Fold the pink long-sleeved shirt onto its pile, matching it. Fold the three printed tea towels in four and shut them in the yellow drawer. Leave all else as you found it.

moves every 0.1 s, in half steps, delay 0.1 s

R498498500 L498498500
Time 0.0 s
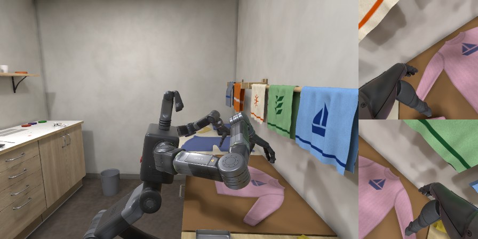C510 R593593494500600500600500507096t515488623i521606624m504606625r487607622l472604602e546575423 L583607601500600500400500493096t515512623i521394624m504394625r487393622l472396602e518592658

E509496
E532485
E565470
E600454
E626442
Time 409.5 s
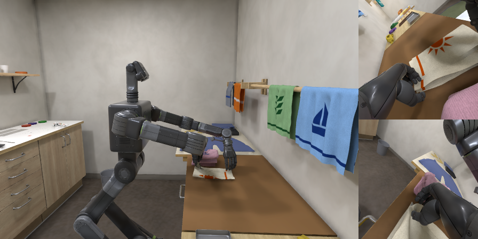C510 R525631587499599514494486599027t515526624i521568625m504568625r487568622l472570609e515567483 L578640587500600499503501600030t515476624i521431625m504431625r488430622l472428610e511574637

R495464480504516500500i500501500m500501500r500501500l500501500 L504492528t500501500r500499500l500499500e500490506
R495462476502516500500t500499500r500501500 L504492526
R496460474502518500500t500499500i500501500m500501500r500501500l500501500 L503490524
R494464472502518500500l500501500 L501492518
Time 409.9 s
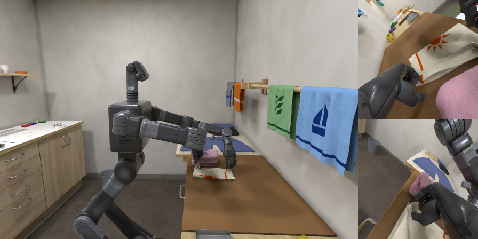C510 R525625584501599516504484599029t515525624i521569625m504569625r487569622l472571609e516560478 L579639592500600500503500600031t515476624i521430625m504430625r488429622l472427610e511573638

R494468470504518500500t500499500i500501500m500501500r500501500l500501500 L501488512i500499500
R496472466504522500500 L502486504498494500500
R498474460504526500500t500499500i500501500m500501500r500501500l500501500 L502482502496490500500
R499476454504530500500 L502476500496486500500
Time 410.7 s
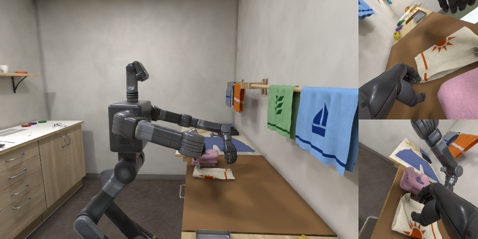C510 R526615569508598519536479591032t514524624i521571625m504571625r487571622l472573609e511563460 L580633595501600496493504600033t515477624i521429625m504429625r488428622l472426610e509571643

R507482423506532498500t500499500i500501500r500501500l500501500e460512434 L502448498496486500500t500501500
R509484419504532498500t500499500e458506434 L502444498494486498500
R509488421504530498500 L500446500496486498500
R505490448502518498500 L500462500496492500500
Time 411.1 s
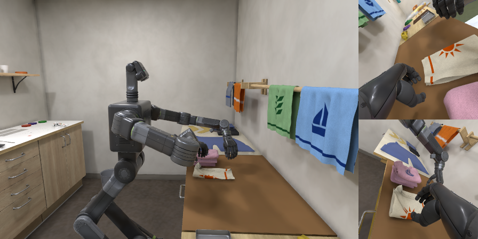C510 R528611555514597521554475581034t515523624i521572625m504571625r487572622l472574609e503566447 L581624595501600493484507598034t515478624i521429625m504429625r488428622l472426610e507567647

hold
R500498496
hold
hold
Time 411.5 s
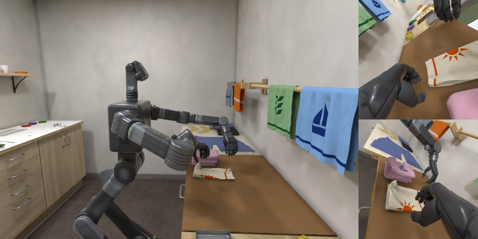C510 R529610549516597520560474576034t515522624i521572625m504571625r487572622l472574609e499566442 L581619595502600491480509598034t515478624i521429625m504429625r488428622l472426610e507566649

hold
R496498498
R496498496 L496498496
L496498496
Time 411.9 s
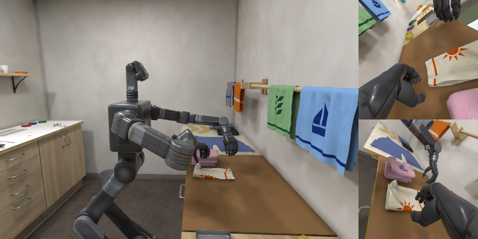C510 R529610549516597520560474576034t515522624i521572625m504571625r487572622l472574609e499566442 L581619595502600491480509598034t515478624i521429625m504429625r488428622l472426610e507566649

hold
L498496498
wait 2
B498499500
B492496500
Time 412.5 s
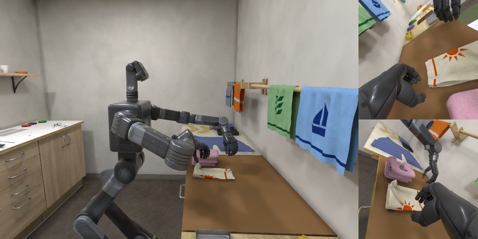C510 R529610548516597520560474576034t515522624i521572625m504571625r487572622l472574609e499566441 L581619595502600491480509598034t515478624i521429625m504429625r488428622l472426610e507566649

B483490500
B474485500
B465480501
B457476501
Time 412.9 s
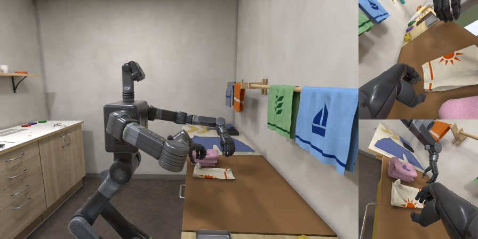C510 R519610543516597520560474576034t515522624i521572625m504571625r487572622l472574609e488566436 L571619590501600491480509598034t515478624i521429625m504429625r488428622l472426610e496566644

B451473501
B445470500
L498498498 B442468500
B439465501
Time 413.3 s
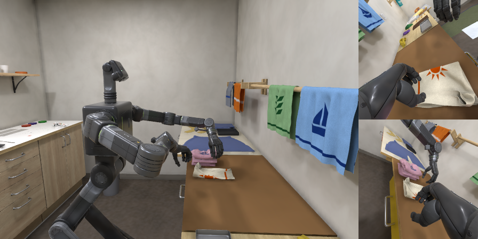C510 R499610534516597520560474576034t515522624i521572625m504571625r487572622l472574609e473566428 L551619581501600491480509598034t515478624i521429625m504429625r488428622l472426610e480566637

B439465501
B438466501
B440467501
B444469501
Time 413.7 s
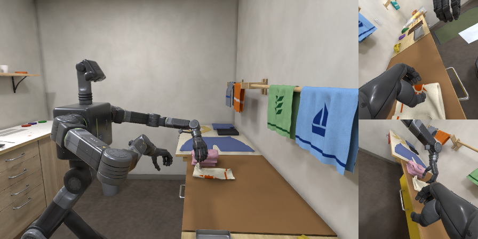C510 R472610521516597520559474576034t515522624i521572625m504571625r487572622l472574609e446566416 L524619568502600491480509598034t515478624i521429625m504429625r488428622l472426610e453566623

B448470500
B454474500
B461478501
B469483501
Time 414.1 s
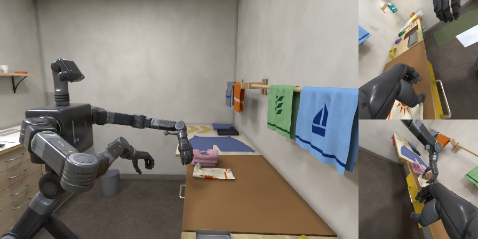C510 R451610511516597520559474576034t515522624i521572625m504571625r487572622l472574609e424566405 L503619557502600491480509597034t515478624i521429625m504429625r488428622l472426610e431566612

B478488500
B487493500
hold
R504500502
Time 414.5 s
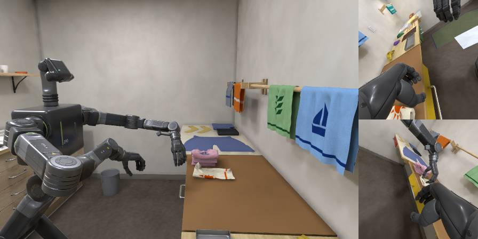C510 R442610507516597520559474576034t515522624i521572625m504571625r487572622l472574609e414566400 L494619553502600491479509597034t515478624i521429625m504429625r488428622l472426610e420566607

hold
hold
hold
hold
